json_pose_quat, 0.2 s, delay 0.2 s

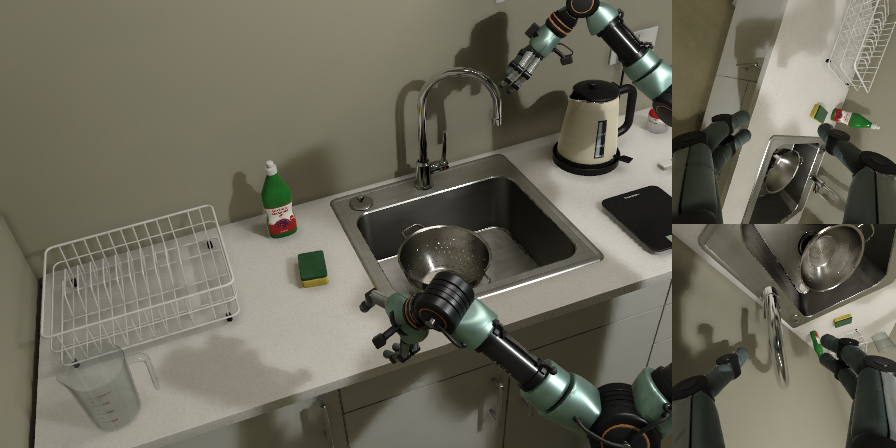R 647 -437 1249, 59 24 -77, -25 96 10, 79, tips 0 -49 145, 12 48 146, -12 48 146. L 664 306 1111, 61 -23 -75, 69 -31 66, 74, tips 0 47 145, 12 -45 146, -12 -45 147. Camera 276 1029 2021, 41 -66 -62, -88 -45 -10
{"right": {"position": [0.647, -0.437, 1.249], "rotation": [0.327, -0.102, 0.935, 0.091], "gripper": 0.079, "thumb": [0.000, -0.049, 0.145], "index": [0.012, 0.048, 0.146], "middle": [-0.012, 0.048, 0.146]}, "left": {"position": [0.664, 0.306, 1.111], "rotation": [0.285, 0.782, 0.516, 0.204], "gripper": 0.074, "thumb": [0.000, 0.047, 0.145], "index": [0.012, -0.045, 0.146], "middle": [-0.012, -0.045, 0.147]}}

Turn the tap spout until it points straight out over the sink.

{"right": {"position": [0.660, -0.444, 1.269], "rotation": [0.338, -0.143, 0.927, 0.081], "gripper": 0.080}, "left": {"rotation": [0.286, 0.782, 0.516, 0.204]}}
